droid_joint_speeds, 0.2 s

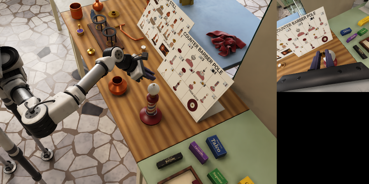R joints 79 105 -81 114 -110 61 57, 811 -176 315, 72 -13 -68, -18 -98 0, 16. Torso joints 629. Base. Camera 480 -841 1180, 22 56 -80, 94 -35 2

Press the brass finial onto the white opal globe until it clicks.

[0.06, -0.07, -0.05, -0.03, -0.03, -0.07, -0.09, 1.00, 0.000, 0.000, 0.000, 0.00]
